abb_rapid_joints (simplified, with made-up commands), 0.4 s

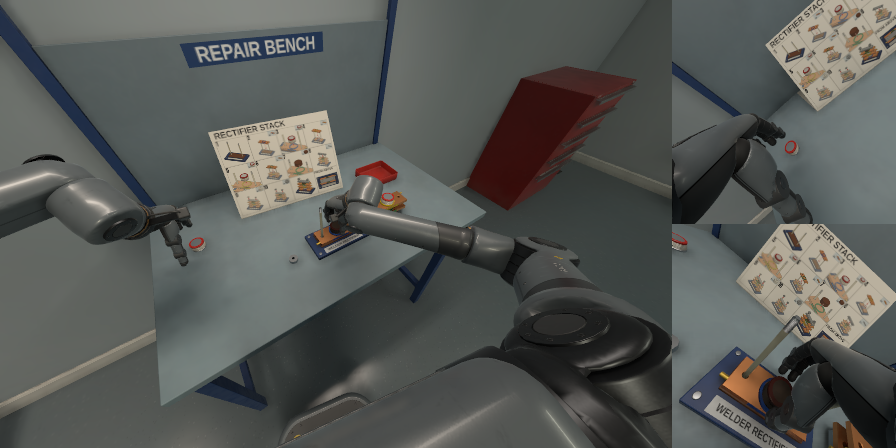R joints 29 57 -44 111 35 -61 44, 595 -194 58, 0 0 -100, 98 21 0, 52, tips 17 12 124, 27 80 125, 6 80 125, -13 40 67. L joints 74 82 -72 112 -115 62 -119, 560 205 176, 1 -1 -100, -100 -10 -1, 96, tips 17 13 122, 29 -106 123, 6 -107 125, -18 -107 121. Torso joints 688. Base. Head -19 47. Camera 125 -27 593, 64 -23 -73, -33 -94 0
T_ROB_R: MoveAbsJ [29.0,56.5,-44.0,111.5,35.5,-60.6,44.2], v10, fine, tool0;
T_ROB_R: g_MoveTo 51.8;
T_ROB_R: Set_thumb [16.6,11.8,123.8];
T_ROB_R: Set_index [26.6,80.4,124.8];
T_ROB_R: Set_middle [5.6,80.0,124.9];
T_ROB_R: Set_ring [-13.1,40.4,66.8];
T_ROB_L: MoveAbsJ [73.7,82.3,-71.8,112.0,-115.3,61.5,-118.7], v10, fine, tool0;
T_ROB_L: g_MoveTo 96.0;
T_ROB_L: Set_thumb [16.9,12.7,121.9];
T_ROB_L: Set_index [29.1,-106.0,123.5];
T_ROB_L: Set_middle [5.6,-106.9,124.6];
T_ROB_L: Set_ring [-18.0,-107.0,121.0];
Set_torso [688.0];
Set_base [0.0,0.0,0.0];
Set_head [-19.4,47.0];

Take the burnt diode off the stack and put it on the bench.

T_ROB_R: MoveAbsJ [28.6,56.2,-44.3,111.0,34.8,-60.0,44.2], v20, fine, tool0;
T_ROB_R: g_MoveTo 37.3;
T_ROB_R: Set_thumb [16.7,18.1,123.8];
T_ROB_R: Set_index [25.3,72.0,124.8];
T_ROB_R: Set_middle [5.6,69.8,124.9];
T_ROB_R: Set_ring [-13.3,40.4,66.3];
